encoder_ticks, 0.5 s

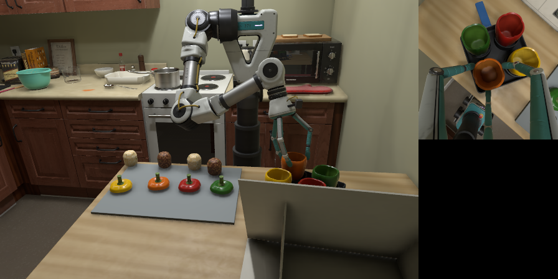R joints 38 11 -65 121 26 -103 164, 481 116 81, 35 23 -91, 10 -97 -21, 72, tips 0 -41 199, 37 21 199, -38 22 199. Torso joints 454. Base. Camera 1356 -89 544, -91 -7 -40, -5 100 -4
2475,2174,1313,3422,2339,871,3912,72,0,-41,199,37,21,199,-38,22,199,454,0,0,2048

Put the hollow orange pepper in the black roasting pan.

2459,2180,1304,3410,2322,897,3906,78,0,-44,199,40,23,200,-41,24,199,454,0,0,2048
